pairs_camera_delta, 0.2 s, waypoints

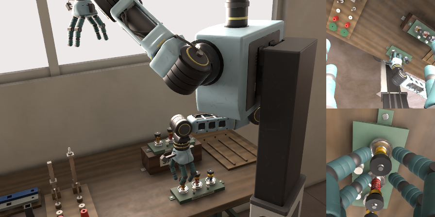R 75 266 1192, 5 93 37, -53 -29 79, 22, tips 19 -18 131, 19 21 131, -19 18 132, -19 -20 131. L -264 -245 1101, 5 93 37, 59 -33 73, 112, tips 19 66 131, 19 -66 131, -19 -66 131, -19 66 131. Base. Camera 777, -5 -93 -37

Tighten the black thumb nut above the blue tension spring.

R: position x=+1 y=-28 z=-11 rotation rx=-0.1 ry=+0.9 rz=+0.3 grip=-1 thumb thumb_x=+0 thumb_y=+0 thumb_z=+0 index index_x=+0 index_y=-2 index_z=+0 middle middle_x=+0 middle_y=-1 middle_z=+0 ring ring_x=+0 ring_y=+2 ring_z=+0 | L: position x=+0 y=+0 z=+0 rotation rx=+0.1 ry=+0.0 rz=+0.0 | base forward=+0 left=+0 turn_left=+0.0
